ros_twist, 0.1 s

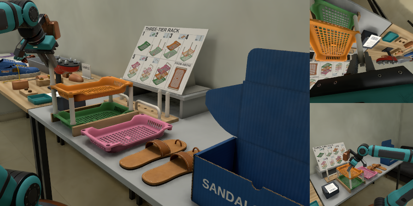R 243 212 1018, 39 46 -80, -76 65 0, 19. Base. Camera 91 -925 1195, 44 85 -29, 89 -46 1

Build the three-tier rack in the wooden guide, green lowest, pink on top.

twist: {linear: {x: 0.000, y: 0.000, z: 0.000}, angular: {x: 0.00, y: 0.00, z: 0.00}}
gripper: {position: 0.038}
cmd_vel: {linear: {x: 0.000, y: 0.000}, angular: {z: 0.00}}
